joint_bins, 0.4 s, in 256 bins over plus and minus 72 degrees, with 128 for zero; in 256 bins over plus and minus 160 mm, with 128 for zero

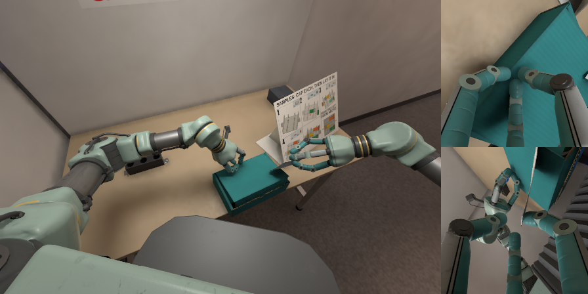R joints 54 56 -60 100 -77 69 -2, 471 -153 222, 1 86 -51, -99 -6 -12, 25, tips 0 -20 146, 18 10 147, -17 10 146. L joints 57 31 -73 104 -142 78 -19, 503 30 91, 21 -44 -87, 38 -79 49, 8, tips 0 14 147, 13 -7 147, -8 -2 143. Torso joints 434. Base. Camera 100 15 665, 63 12 -76, 19 -98 0

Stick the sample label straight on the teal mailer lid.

129 127 128 127 128 128 129 43 128 128 128 127 128 127 128 128 128 129 128 128 129 128 130 129 42 128 128 128 128 128 128 125 125 129 128 128 128 128
